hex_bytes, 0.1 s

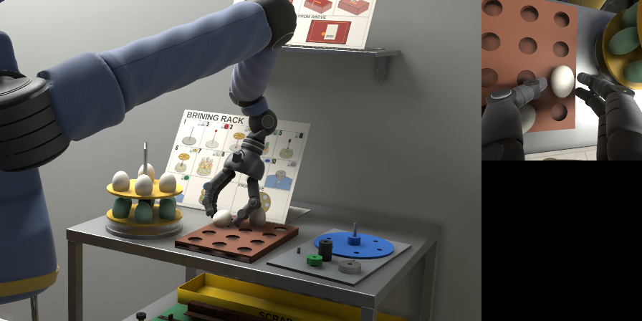R -19 509 1823, -34 89 -31, -86 -16 48, 53, tips 0 -39 176, 15 37 178, -15 37 178. Base. Camera 1358, 1 20 98, 100 -4 0

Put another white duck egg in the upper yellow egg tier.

800800800800800800A61800800800800800800800800800800800800
